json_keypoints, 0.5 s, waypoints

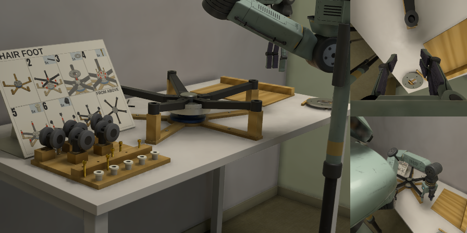R 470 -129 170, 0 1 -100, 88 -48 0, 56. Base. Camera -555 1611 513, 63 -73 -26, -75 -66 3
{"arm": {"points": [469.2, -130.1, 289.7, 436.2, -110.3, 169.8, 503.2, -146.7, 169.6]}, "base": [0.0, 0.0, 0.000]}

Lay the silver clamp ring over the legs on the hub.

{"arm": {"points": [425.0, -316.8, 228.1, 400.5, -287.2, 108.2, 449.7, -345.4, 108.1]}, "base": [-0.1, 0.0, 0.000]}
